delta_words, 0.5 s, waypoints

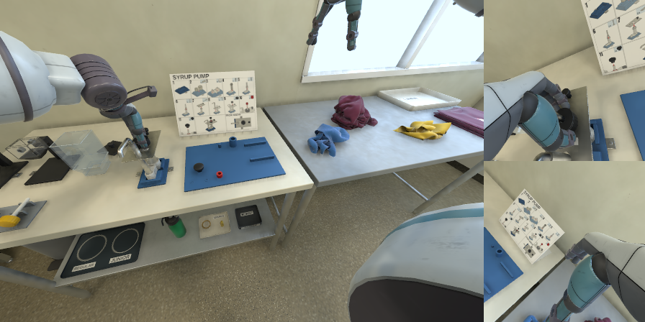R 279 68 631, 0 100 0, -54 0 84, 119, tips 21 -14 152, 30 130 154, 6 130 155. L -363 337 480, 0 100 -1, 58 0 -81, 45, tips 22 -25 153, 34 -89 155, 9 -91 155. Base. Camera 479, 0 68 73, 100 0 0

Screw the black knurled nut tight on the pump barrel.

R right 0t500500500 L up 1 away 1 ccw 41 open 7t500504500i500495500m500496500 B500500500
